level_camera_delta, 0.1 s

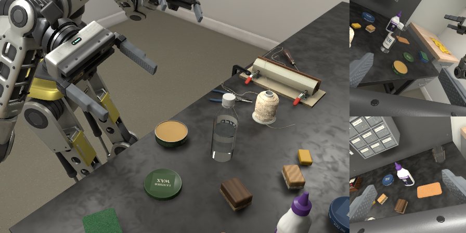R -75 313 459, 79 36 -50, -59 21 -78, 110. L 26 406 1008, 15 17 -97, -90 -38 -20, 110. Camera 649, 1 63 78, 100 -1 0

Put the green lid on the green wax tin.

R511549517505497514500
